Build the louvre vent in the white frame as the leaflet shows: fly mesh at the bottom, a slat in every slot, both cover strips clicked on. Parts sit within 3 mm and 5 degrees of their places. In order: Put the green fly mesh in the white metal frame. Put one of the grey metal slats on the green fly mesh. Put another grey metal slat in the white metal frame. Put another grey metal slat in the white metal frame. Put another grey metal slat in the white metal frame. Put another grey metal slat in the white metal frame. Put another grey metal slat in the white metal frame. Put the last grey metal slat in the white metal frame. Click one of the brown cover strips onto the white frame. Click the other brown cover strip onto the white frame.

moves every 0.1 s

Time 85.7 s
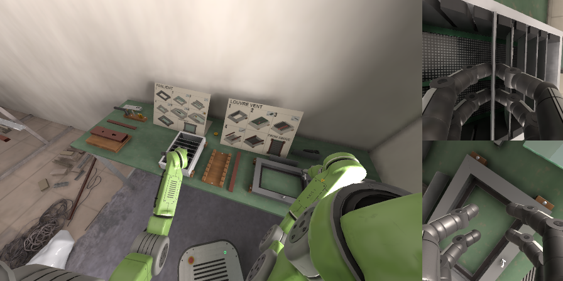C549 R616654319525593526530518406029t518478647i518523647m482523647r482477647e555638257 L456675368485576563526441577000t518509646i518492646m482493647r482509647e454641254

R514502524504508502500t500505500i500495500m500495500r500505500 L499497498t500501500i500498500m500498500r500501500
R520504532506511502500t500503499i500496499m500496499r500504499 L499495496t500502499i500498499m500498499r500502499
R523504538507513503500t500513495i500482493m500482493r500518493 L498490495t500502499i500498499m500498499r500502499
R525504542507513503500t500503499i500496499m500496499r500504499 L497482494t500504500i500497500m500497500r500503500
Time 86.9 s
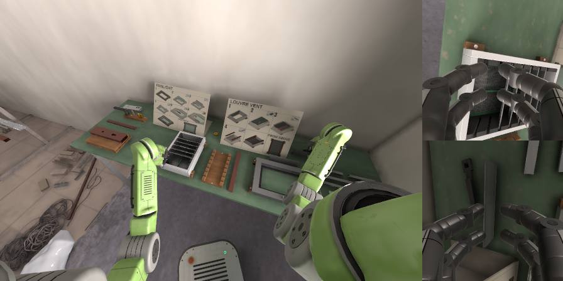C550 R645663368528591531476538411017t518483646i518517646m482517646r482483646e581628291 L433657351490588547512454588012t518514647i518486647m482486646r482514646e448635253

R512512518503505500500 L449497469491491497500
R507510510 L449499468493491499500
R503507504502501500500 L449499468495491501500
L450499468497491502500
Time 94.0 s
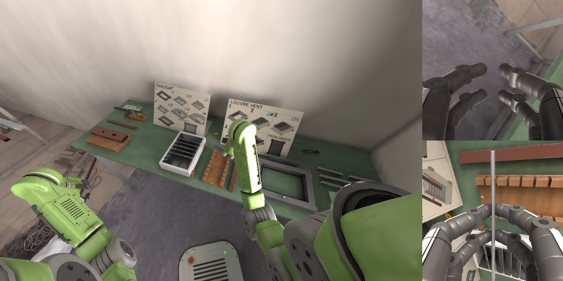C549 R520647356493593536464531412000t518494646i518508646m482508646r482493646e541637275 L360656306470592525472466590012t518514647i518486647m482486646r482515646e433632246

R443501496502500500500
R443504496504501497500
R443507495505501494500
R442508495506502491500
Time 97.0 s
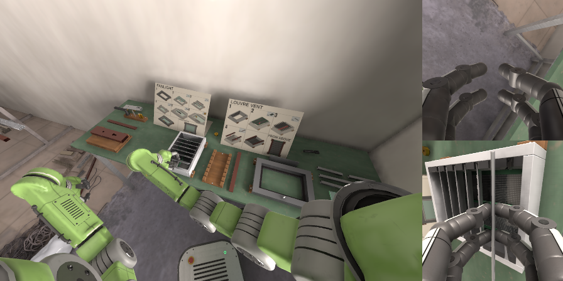C549 R452664354527580553476559423000t518494646i518508646m482508646r482493646e500627280 L360657306470592525472466590012t518514647i518486647m482486646r482515646e434632246

R502505505499499500500
R503506504
R504505503500500500500
R504504502500501499500
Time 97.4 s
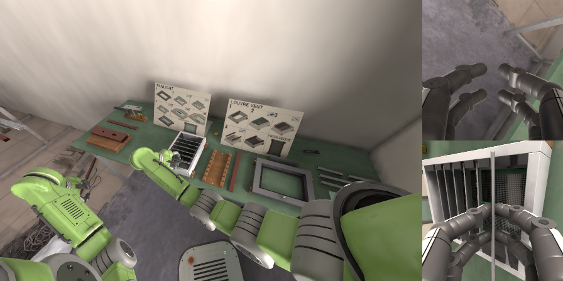C549 R453666356527581552477558422000t518494646i518508646m482508646r482493646e500626281 L360657306470592525472466590012t518514647i518486647m482486646r482515646e434632246

R503504502499502498500
R501505503499502497500
R500507505499502497500
R501509506499502497500
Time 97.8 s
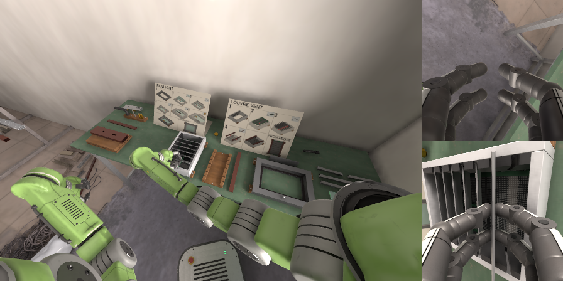C549 R453669358532580550477558422000t518494646i518508646m482508646r482493646e497624283 L360657306470592525472466590012t518514647i518486647m482486646r482515646e434632246

R502509506499502498500
R502507504
R502504501
R502503500
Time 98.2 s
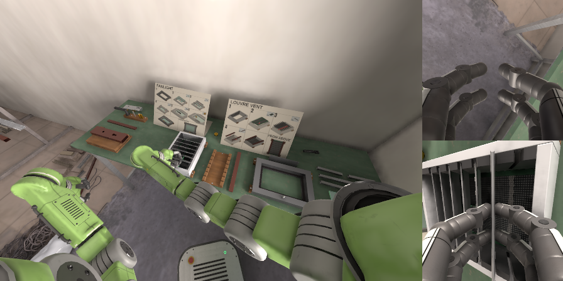C549 R453671360534580549476558422000t519494646i518508646m482508646r482493646e496621286 L360656306470592525472466590012t518514647i518486647m482486646r482515646e433632246

hold
hold
Rt500509496i500485493m500486494r500513494
R501502499t500503499i500495498m500495498r500505498
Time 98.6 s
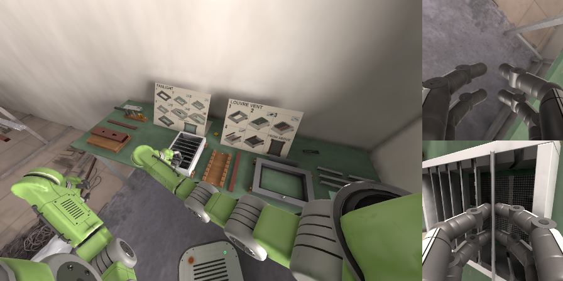C549 R453671360534581549476557422000t519494646i518508646m482508646r482493646e496621286 L360657306470592525472466590012t518514647i518486647m482486646r482515646e433632246

R501501499t500499500i500501500m500501500r500499500
R501500498t500499500i500501500m500501500r500499500
R500497496t500499500i500502500m500502500r500499500
R500495495t500498499i500502499m500503499r500498499
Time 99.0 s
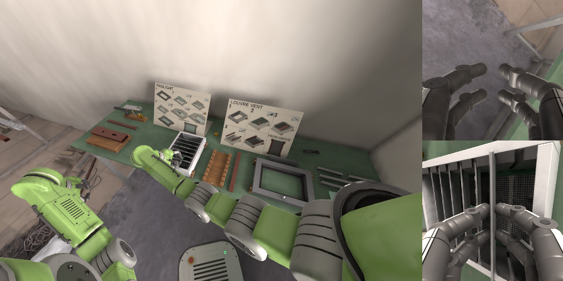C549 R453671360534580549476557422002t519491647i518510647m482508647r482491647e496621285 L360657306470592525472466590012t518514647i518486647m482486646r482515646e433632246

R499492493t500495499i500505499m500506499r500495499
R500491493t500495500i500504500m500507500r500495500
R500491494m500507501
R500493495m500506501
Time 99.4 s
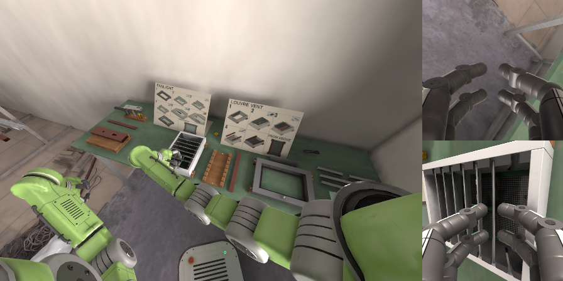C549 R453668357534580549476558422012t519486647i518514646m482515646r482486646e496622284 L360656306470592525472466590012t518514647i518486647m482486646r482515646e434632246

Rm500503500
Rm500499500
Rm500497500
hold
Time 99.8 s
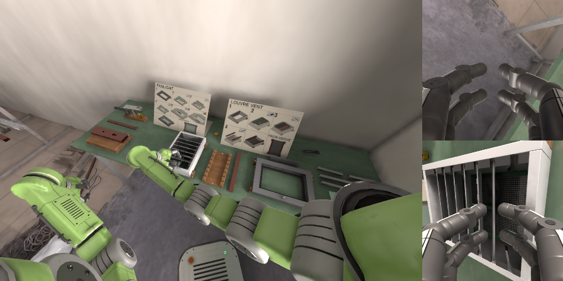C550 R452667357534580549476558422012t519486647i518514646m482516646r482486646e496622284 L360657306470592525472466590012t518514647i518486647m482486646r482515646e434632246

R502498499
R502494499
R505490499500500501500t500497500i500503500m500502500r500497500
R512486500499499503500
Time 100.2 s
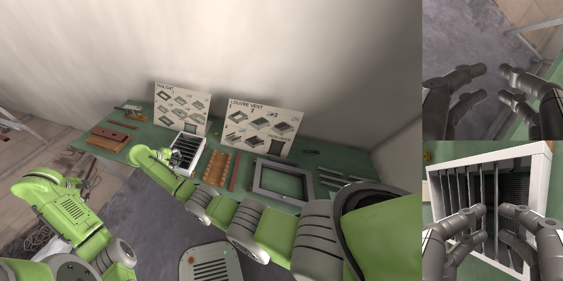C549 R454665357533580549476558422015t519484647i518516646m482515646r482484646e497622284 L360657306470592525472466590012t518514647i518486647m482486646r482515646e434632246

R521484500498499506500i500502500r500498500
R534484501497498509500
R545486501496497512500
R553490502495497515500
